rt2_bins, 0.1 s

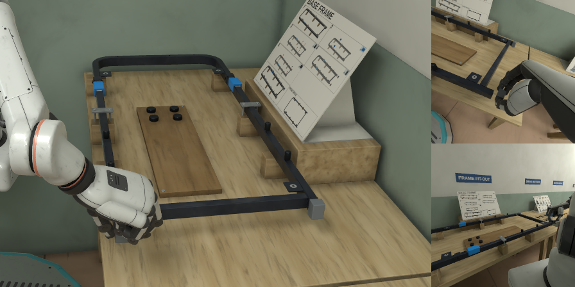R 500 -377 91, -10 32 -94, 97 26 -1, 21, tips 22 46 176, 34 89 177, 9 88 178, -14 61 80, -31 59 72. Base. Camera 671 -1317 764, 0 89 -45, 100 3 6

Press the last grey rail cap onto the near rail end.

0 128 129 129 128 128 128 243 128 128 128 128 128 128 128 128 128 128 128 128 128 128 128 128 128 128
